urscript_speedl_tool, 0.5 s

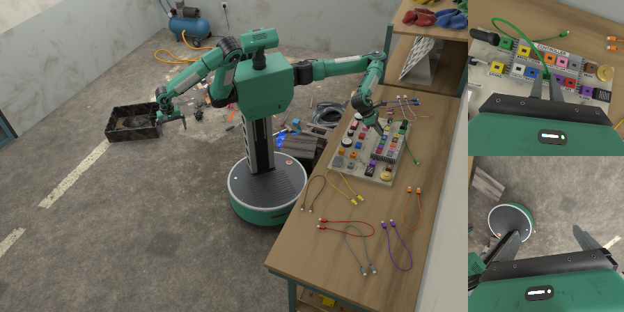R -450 1183 1489, 0 100 0, -96 0 -28, 110. L 601 1347 1521, 53 82 -23, -39 0 -92, 15. Base. Camera 1471, -8 68 73, 99 12 0

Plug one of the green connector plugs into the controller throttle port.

speedl(in_tool([0.001, 0.000, 0.000, 0.00, 0.00, 0.00]), a=5) # right
rq_move(0) # right
speedl(in_tool([-0.014, -0.001, 0.007, -0.10, 0.13, 0.13]), a=5) # left
rq_move(237) # left
set_base([0.000, 0.000, 0.000])
